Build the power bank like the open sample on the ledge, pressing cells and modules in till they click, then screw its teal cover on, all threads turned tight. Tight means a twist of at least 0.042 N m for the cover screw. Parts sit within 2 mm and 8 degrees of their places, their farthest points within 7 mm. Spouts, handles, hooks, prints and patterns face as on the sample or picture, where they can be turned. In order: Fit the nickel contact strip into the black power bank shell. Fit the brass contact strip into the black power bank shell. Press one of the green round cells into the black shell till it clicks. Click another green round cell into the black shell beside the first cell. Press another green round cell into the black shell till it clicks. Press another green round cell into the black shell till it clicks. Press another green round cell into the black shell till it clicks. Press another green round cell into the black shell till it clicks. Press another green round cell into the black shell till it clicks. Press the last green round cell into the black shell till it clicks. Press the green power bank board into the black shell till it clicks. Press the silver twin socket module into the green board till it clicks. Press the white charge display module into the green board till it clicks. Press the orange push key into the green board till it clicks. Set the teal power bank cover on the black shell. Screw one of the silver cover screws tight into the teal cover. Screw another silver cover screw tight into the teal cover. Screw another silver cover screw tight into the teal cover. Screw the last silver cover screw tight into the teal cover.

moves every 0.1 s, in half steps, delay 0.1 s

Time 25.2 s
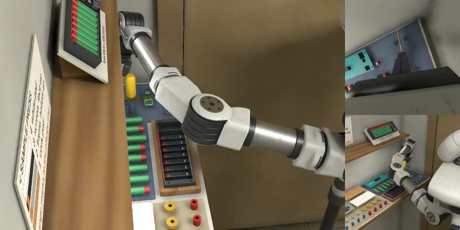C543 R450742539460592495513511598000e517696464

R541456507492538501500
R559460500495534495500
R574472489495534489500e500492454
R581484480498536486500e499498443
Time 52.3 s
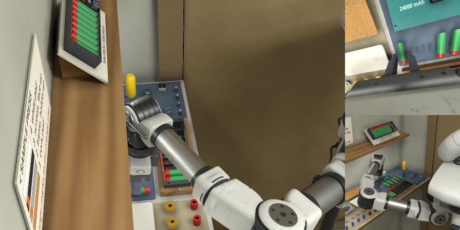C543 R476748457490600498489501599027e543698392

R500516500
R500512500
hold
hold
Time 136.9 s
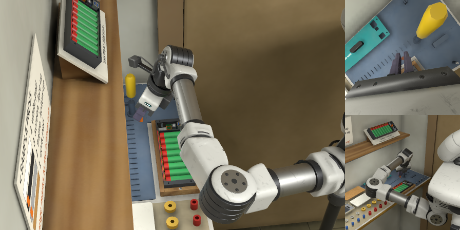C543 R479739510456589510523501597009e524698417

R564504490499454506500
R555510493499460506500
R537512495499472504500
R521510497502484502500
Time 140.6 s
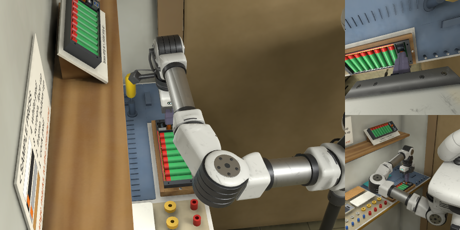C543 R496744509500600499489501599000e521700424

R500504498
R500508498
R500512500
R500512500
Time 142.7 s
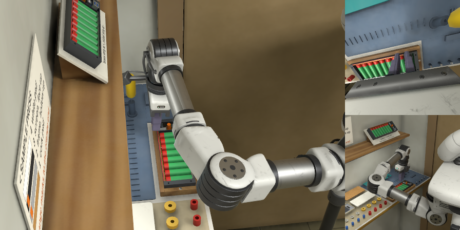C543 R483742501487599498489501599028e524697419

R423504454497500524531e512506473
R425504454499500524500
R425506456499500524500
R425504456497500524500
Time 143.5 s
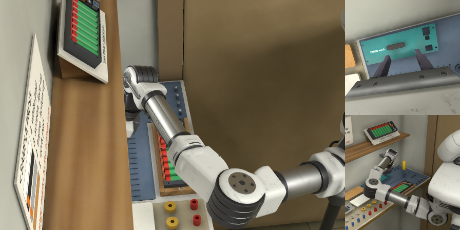C543 R452744483455589494489501599066e528699410

R476502485499500508500
R489502493
R496500499500500502500
hold
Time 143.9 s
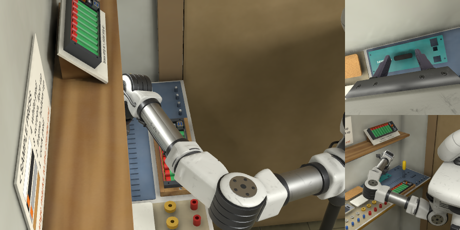C543 R447744480451587494489501599066e528700410

hold
hold
R500504500
R500506500
R500512498
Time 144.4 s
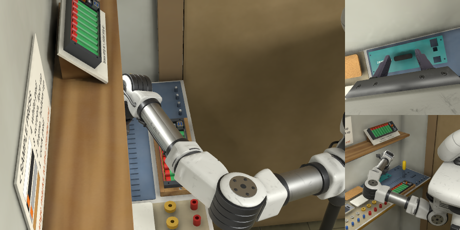C543 R448745480451587494489501599066e528700410

R500514498
R500514498
R500510500
hold
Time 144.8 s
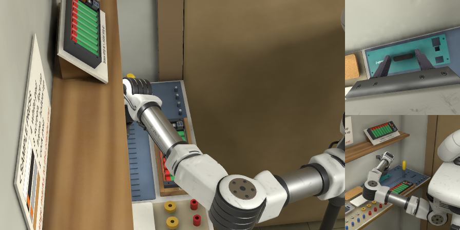C543 R448747479451587494489501599066e528701409

hold
R500500500500500500478
hold
hold
hold
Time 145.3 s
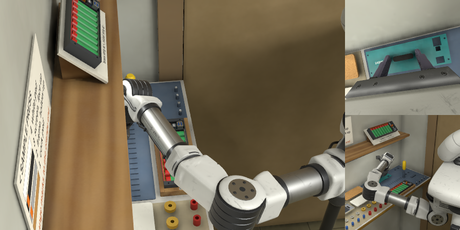C543 R447748479451587494489501599056e528701409

hold
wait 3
R502492500
R504482501
R518478502
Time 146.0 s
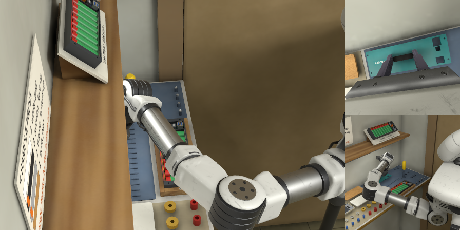C543 R448747479451587494489501599053e528701409

R538482505
R565484509502498500500
R590486510
R605484512
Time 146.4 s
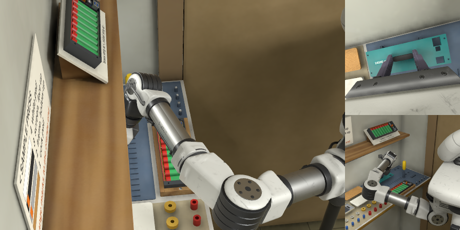C543 R458743481450587494488500599053e532697405

R611486512
R611488512
R609492512500498498500e516488484
R603498511500500498500e512492487
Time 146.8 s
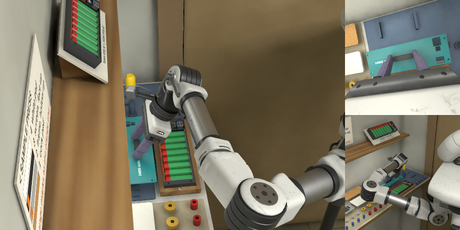C543 R480740483450586494488500599053e536694400

R591506510498502498500e509490493
R564508506498502500500e504494497
R538506505
R516502502
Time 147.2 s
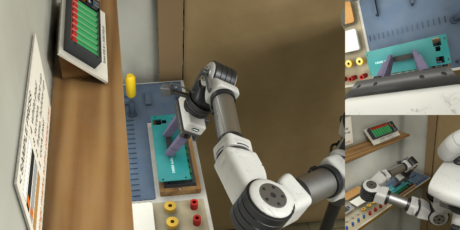C543 R497741485450586494489501599053e538692399

hold
R500500500
hold
hold
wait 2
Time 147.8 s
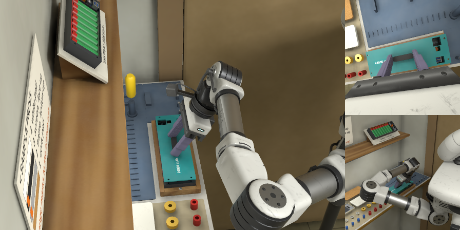C543 R498741485450587494489501599053e538692399

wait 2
R500502500
R500504500
R500508500
R500512500
R500514500
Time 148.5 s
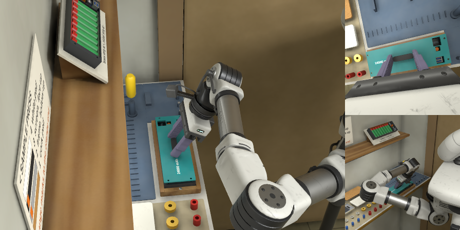C543 R498743485450587494489501599053e537693399

R500510500
R500506500
R500506500
hold
hold
R500504500
R500500500500500500515
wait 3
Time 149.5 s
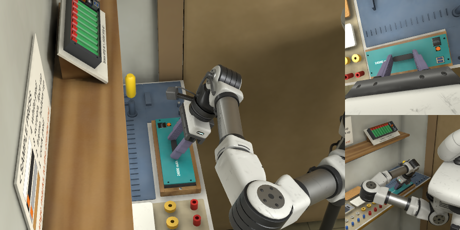C543 R498744485450587494489501599053e537693400

hold
hold
hold
hold
R500488502
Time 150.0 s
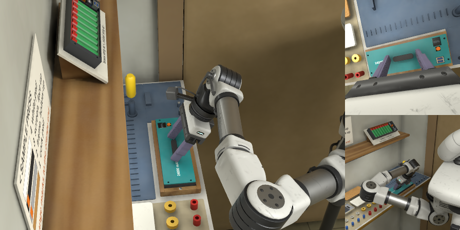C543 R498744485450587494489501599068e537693399

R501478504500498498500
R506476517503494494500
R510482534507490489500
R513492554510482483500
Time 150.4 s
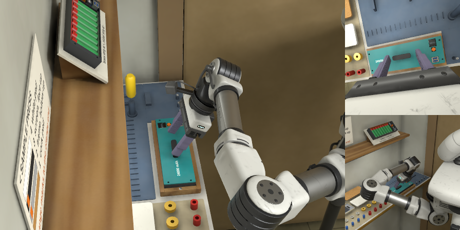C543 R499740489454589494485499599068e535691403

R515500569513476477500
R516506577514474474500
R514508576514474474460
R514510576511472475460
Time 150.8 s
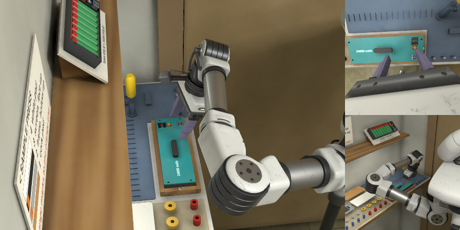C543 R502740504471596496467494594068e526692417

R514512576509472475460
R514510576509472475500
R511512572507474475500
R504514561507478477462e478524558
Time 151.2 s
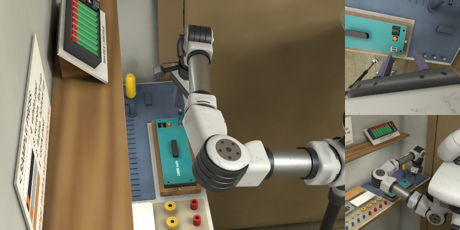C543 R505742520490599497447497585039e520694432

R496518546504484482500e482528542
R490518527504490488500
R492512513501496494500
R496506503
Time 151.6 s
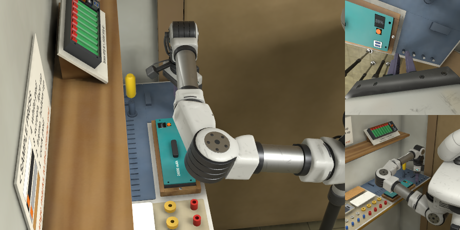C543 R504746526500600499440501580016e517699439

hold
R498500500502500500500
R500500500
hold
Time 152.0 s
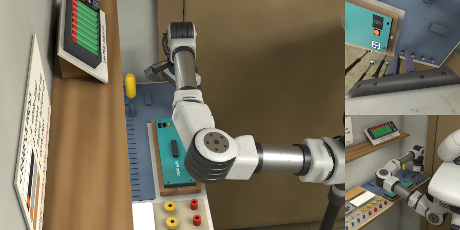C543 R503746527500600500440500580016e517699438

hold
R500502500
R500506500
R500512500
R500516500
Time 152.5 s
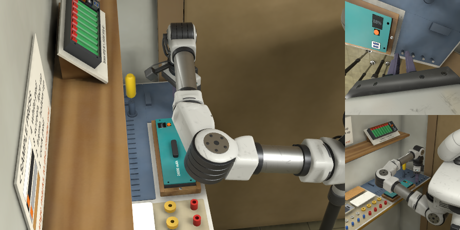C543 R503747527500600500440500580016e517699438

R500514500
R500510500
R500506500
hold
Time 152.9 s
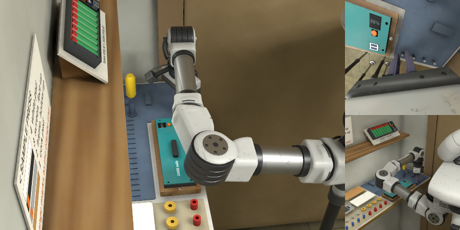C543 R503749527500600500440500580016e517700438

hold
R500500500500500500491
hold
hold
hold
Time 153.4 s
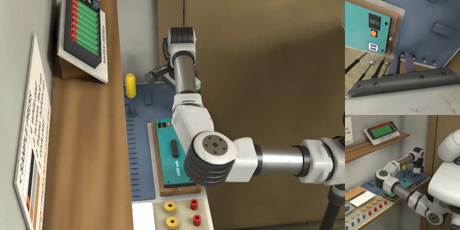C543 R503750527500600500440500580006e517700438

hold
hold
R500500500500500500497
hold
hold
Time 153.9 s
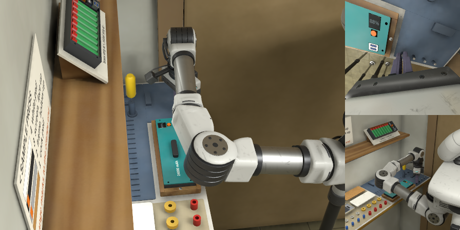C543 R503750527500600500440500580005e517701438

R500492500500500500507
R500486500
R500480500
R500480498
